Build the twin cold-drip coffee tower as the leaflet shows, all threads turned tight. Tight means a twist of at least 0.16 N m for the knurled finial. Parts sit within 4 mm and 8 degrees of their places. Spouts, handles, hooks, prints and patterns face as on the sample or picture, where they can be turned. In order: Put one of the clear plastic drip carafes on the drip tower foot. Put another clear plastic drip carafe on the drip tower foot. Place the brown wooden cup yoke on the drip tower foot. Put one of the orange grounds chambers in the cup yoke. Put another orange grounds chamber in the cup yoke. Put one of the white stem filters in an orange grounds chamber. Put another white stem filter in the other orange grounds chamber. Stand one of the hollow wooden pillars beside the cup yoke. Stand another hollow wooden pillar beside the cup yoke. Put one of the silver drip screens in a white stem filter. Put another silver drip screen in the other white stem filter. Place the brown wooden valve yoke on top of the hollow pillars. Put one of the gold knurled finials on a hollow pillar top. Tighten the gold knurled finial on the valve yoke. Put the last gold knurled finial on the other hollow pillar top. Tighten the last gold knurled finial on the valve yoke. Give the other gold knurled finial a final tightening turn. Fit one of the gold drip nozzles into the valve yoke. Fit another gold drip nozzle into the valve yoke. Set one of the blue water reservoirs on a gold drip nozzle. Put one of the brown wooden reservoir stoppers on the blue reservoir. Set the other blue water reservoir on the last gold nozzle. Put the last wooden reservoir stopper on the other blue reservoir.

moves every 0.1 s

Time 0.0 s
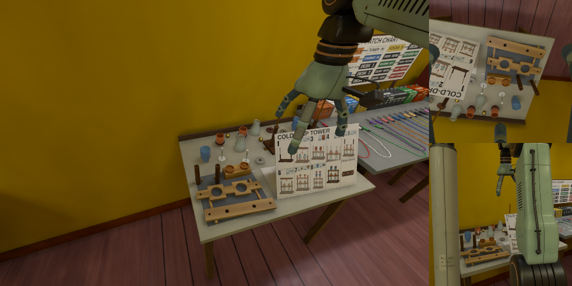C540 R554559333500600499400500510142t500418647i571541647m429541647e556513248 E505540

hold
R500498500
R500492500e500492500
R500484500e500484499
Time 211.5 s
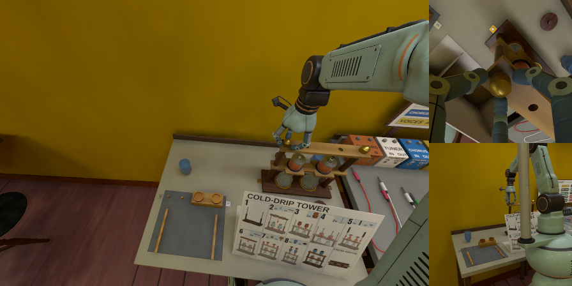C552 R565616342500600500597500525033t500475647i521512647m479512646e558513266 E506552

R500500500500446500500
R500500500500445500500
R500500499499445500500
R500500499499444500500
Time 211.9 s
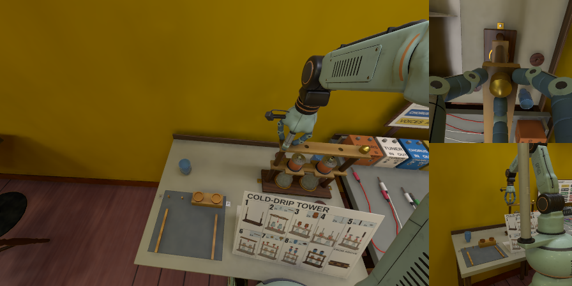C552 R565616342500600500556500583033t500475647i521512647m479512646e558513266 E506552

R500500500500446500500
R500500501500445500500
R500500500500446500500
R500500500500446500500
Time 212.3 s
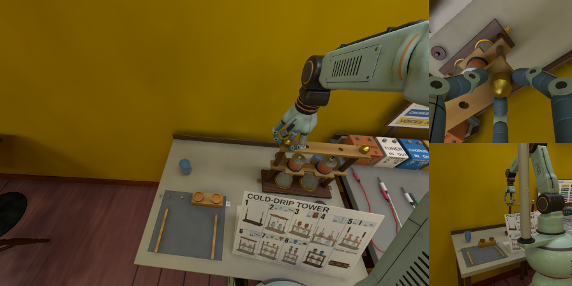C552 R565616342499600499466500594033t500475647i521512647m479512646e558513266 E506552

R500500500500445500500
R500500500500446500500
R500500500500446500500
R500500500500445500500
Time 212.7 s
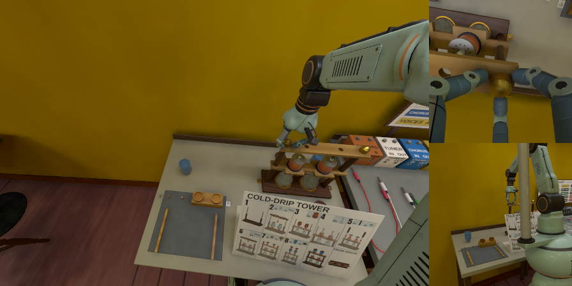C552 R565616342499600499407499537033t500475647i521512647m479512646e558513266 E506552

R500500500500445500500
R500500500500445500500
R500500500500457499500
R500500500500480499500
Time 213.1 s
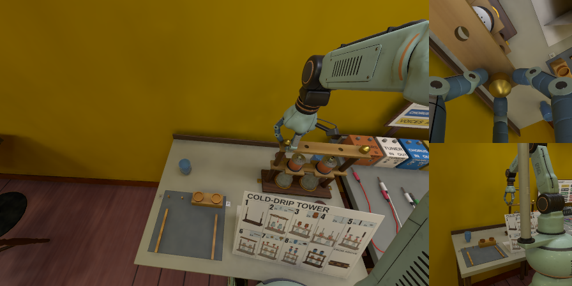C552 R565616342500600499407499463033t500475647i521512647m479512646e558513266 E506552

R500500500
hold
hold
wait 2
R500501500
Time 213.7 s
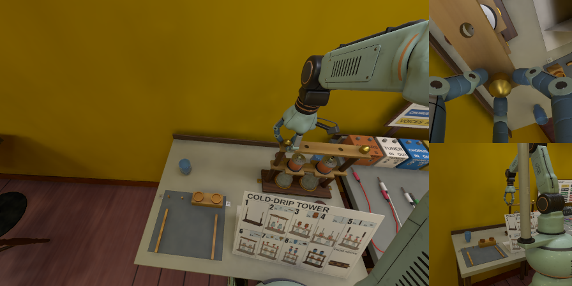C552 R565616342500600499409500460033t500475647i521512647m479512646e558513266 E506552

hold
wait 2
Rt500505500i496498500m504498500
hold
Rt500505500i496498500
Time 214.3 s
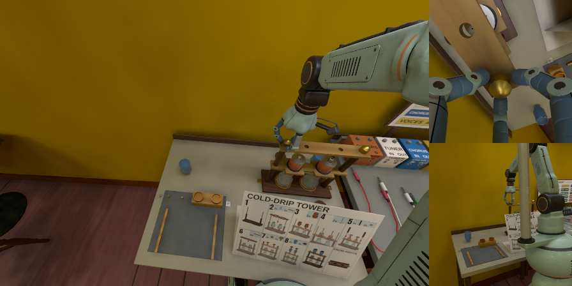C552 R565616342500600499409500460028t500478647i519511647m481511646e558513266 E506552

Rt500505500i496497500m504498500
Rt500505500i496497500m504498500
Rt500501500i500499500m504498500
Rt500507497i492495496m508495496
Rt500519490i477487485m522487486
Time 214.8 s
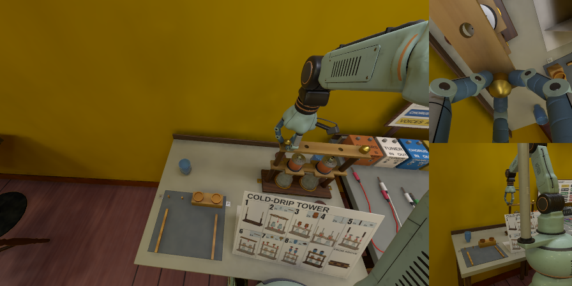C552 R565616342500600499409500460021t500482647i516509647m484509647e558513266 E506552

Rt500528482i466481473m532481474
Rt500523487i472484481m526485481
R500499500501512501500i473485481
R500499500501534501500t500521488m526484482
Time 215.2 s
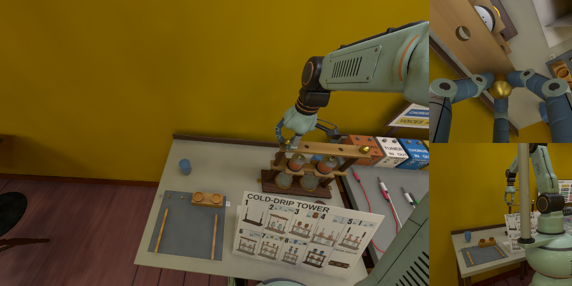C552 R565617342499600500404499473019t500483646i515508646m485510646e558513266 E506552

R500499500500550500500m526483481
R500499500499555500500t500523486i470484478m528482478
R500499500500555500500t500526484i467483475m531481475
R500499500500554500500t500529481i465481470m534479470
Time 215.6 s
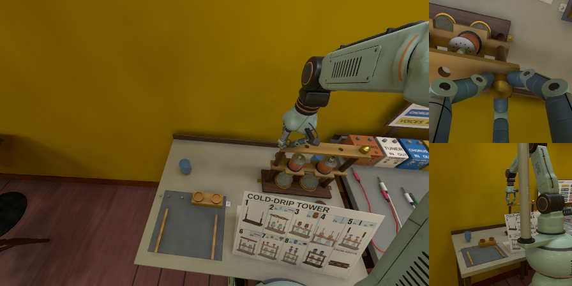C552 R565617342500600499410500543018t500484646i515508646m485509646e558513266 E506552

R500499501500555500500i464481470
R500499501500556500500m535479470
R500499500500554500500
R501499500500555500500
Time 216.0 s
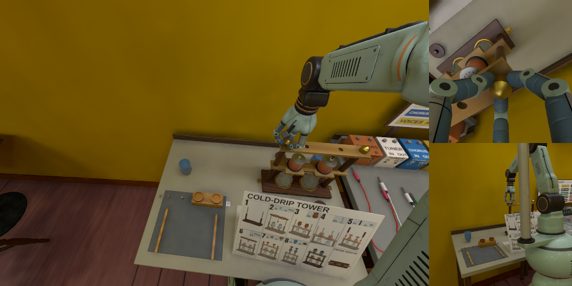C552 R565617342500600499481501598018t500484646i515508646m485510646e558513266 E506552

R501499500500555500500
R501499500501555500500
R501499500501555500500
R501499500500555500500
